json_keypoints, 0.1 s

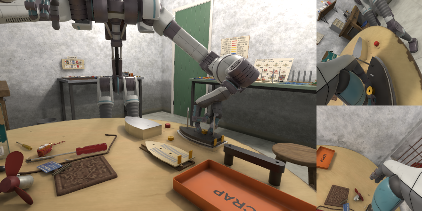R 614 -212 422, 0 0 -100, 100 0 0, 119, tips 21 -14 152, 30 130 154, 6 130 155. L 621 294 53, 27 -23 -94, 65 76 0, 9, tips 21 -37 153, 23 -79 155, 9 -54 93. Base. Camera 1236 -54 291, -95 25 -21, 25 97 0
{"right": {"points": [613.7, -211.2, 542.2, 544.3, -211.6, 422.2, 683.3, -211.6, 422.2], "thumb": [21.3, -13.6, 151.9], "index": [30.0, 129.6, 153.6], "middle": [5.7, 130.3, 154.5]}, "left": {"points": [588.9, 321.2, 165.1, 630.5, 305.1, 52.8, 611.9, 283.3, 52.7], "thumb": [21.4, -37.5, 153.4], "index": [23.4, -79.1, 155.4], "middle": [8.9, -54.0, 93.2]}, "base": [0.0, 0.0, 0.000]}

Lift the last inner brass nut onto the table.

{"right": {"points": [612.8, -211.4, 542.6, 543.4, -211.7, 422.6, 682.4, -211.7, 422.6]}, "left": {"points": [591.0, 320.2, 166.5, 627.6, 300.3, 53.5, 614.0, 285.6, 53.5], "thumb": [22.0, -38.8, 152.4], "index": [23.9, -74.2, 153.9], "middle": [8.9, -54.1, 91.8]}}
